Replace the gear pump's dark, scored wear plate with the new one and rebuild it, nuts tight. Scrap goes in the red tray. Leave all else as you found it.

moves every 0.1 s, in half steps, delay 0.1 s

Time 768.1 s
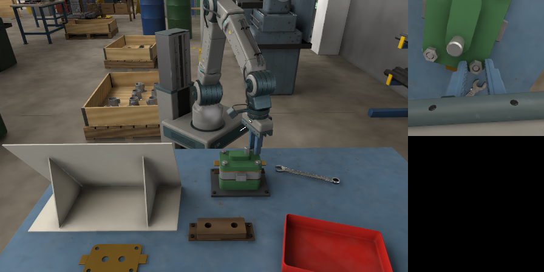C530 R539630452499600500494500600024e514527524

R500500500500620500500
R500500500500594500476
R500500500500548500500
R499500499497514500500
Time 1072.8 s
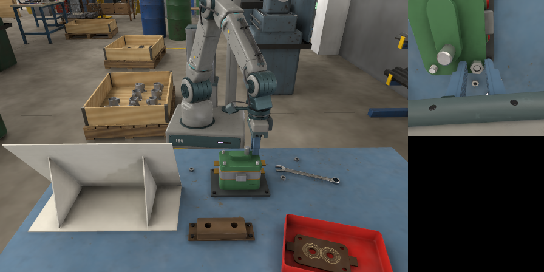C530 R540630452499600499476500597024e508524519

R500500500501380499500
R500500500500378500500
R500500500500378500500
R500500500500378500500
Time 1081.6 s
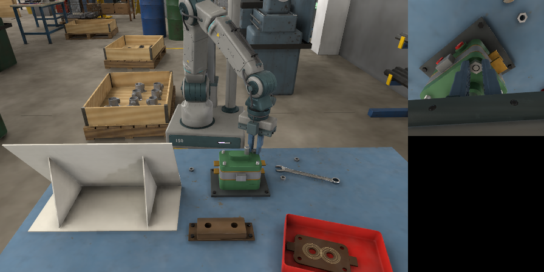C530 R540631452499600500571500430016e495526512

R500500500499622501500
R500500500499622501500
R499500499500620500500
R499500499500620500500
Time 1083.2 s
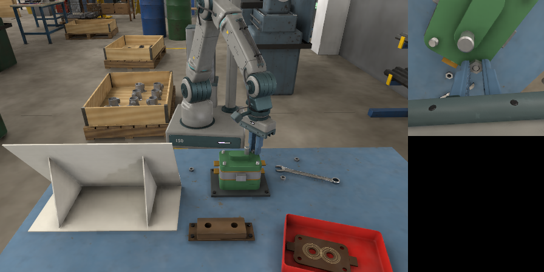C530 R540631452499600500457499590016e509524519

R499500499499622501500
R499500499499620501500
R499500499499612501500
R499500499499574501500
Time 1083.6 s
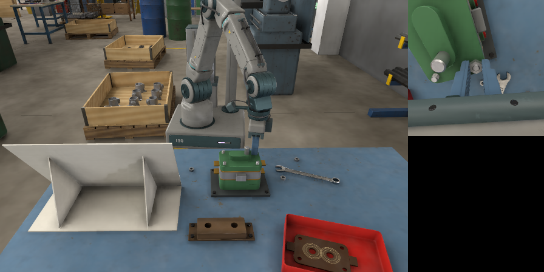C530 R540631452499600500540500592016e512525520

hold
hold
hold
R499500499499502499510
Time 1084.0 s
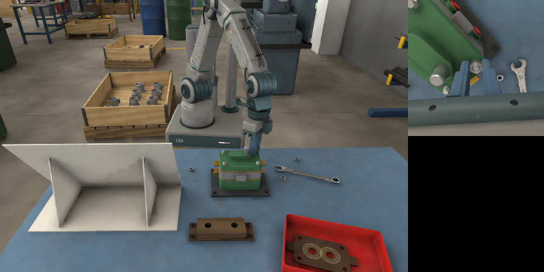C530 R540631452499600500559501581016e512525521

R499500499499502499508
R499500499500500500500
hold
R501500501500478500500
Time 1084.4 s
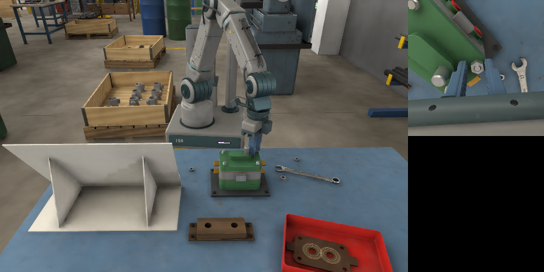C530 R539631452499600500560501580024e512525521

R500500500500442500500
R500500500500414500500
R500500500500404500500
R499500501500404500500
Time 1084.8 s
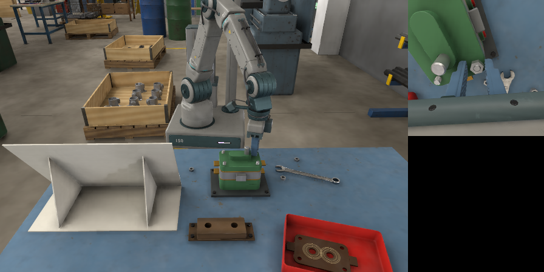C530 R540631452499600499502501600024e510525520

R499500501500404500500
R500500500500424500476
R500500500500462500500
R499498499500490500500
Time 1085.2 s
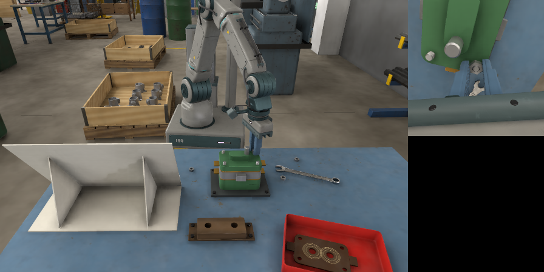C530 R540631452499600499461500592016e508524519

hold
R500498500500510500500
R500498500500524500500
R500498500500528500500
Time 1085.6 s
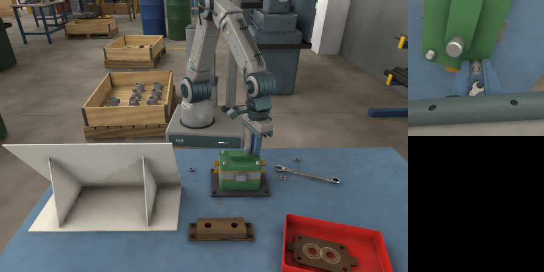C530 R540631452499600499466500594016e509524519

R500498500500518500500
hold
hold
hold
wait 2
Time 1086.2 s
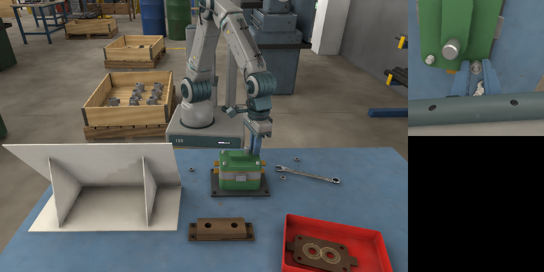C530 R540631452499600500473500596016e509524519

R499498499
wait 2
R499498499500502500510
hold
R500498500
hold
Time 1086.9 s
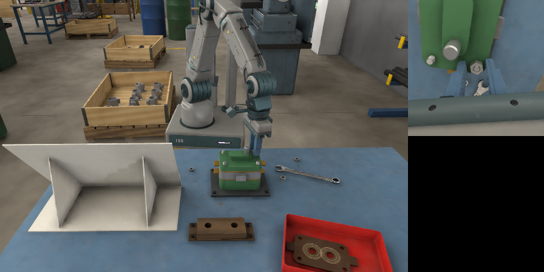C530 R539631452499600500473500596026e509524519

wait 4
R499502501
hold
hold
hold
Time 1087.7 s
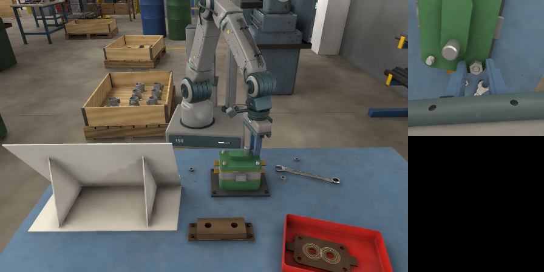C530 R539631452499600500474500596026e509524519

R500474500
R499446501500498500500
R486428504500488500500
R466432507500476500500
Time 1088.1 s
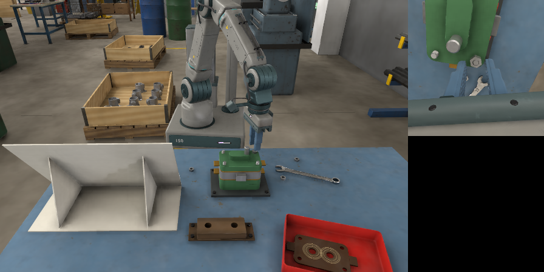C530 R539622452499600499470500596026e506522523

R437456510500458500500
R415482517500440500500
R402512519500432500500
R399532519501430501500
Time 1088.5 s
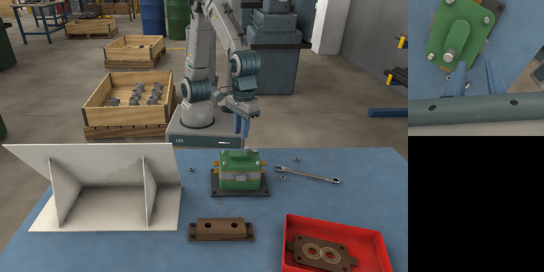C530 R523617456499600499437501578026e499519531

R400546518501430501500
R403552518501432501500
R408560519500434500500
R412566517500438500500
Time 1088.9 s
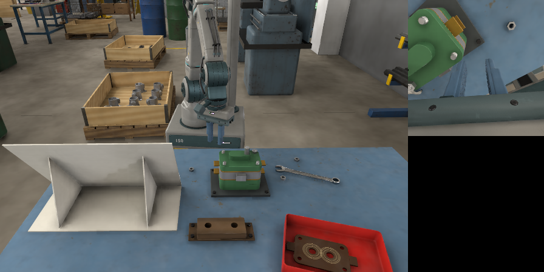C530 R502628460500600500408500539026e495519532

R419572516499442501500
R428574514499448501500
R448568510500464503500
R468554506501478501500
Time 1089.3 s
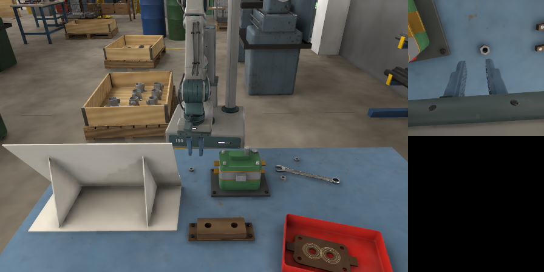C530 R487644463499600500400499502026e492521524

R487530502
R496510502
hold
R500500500
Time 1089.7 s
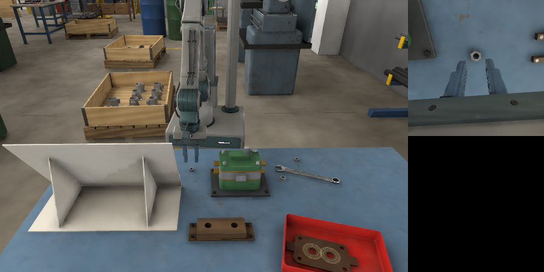C530 R486647463499600500400499500026e492522521

R500502500
R500516500
R499530499
R499538499
